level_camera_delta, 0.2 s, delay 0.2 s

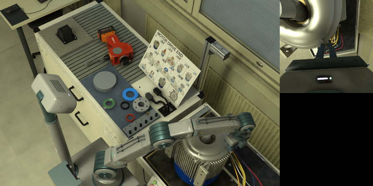R 462 1444 742, 0 100 0, 87 0 49, 16. Base. Camera 1798, 1 81 59, 100 -2 0

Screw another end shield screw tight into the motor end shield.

R500500500500511500484
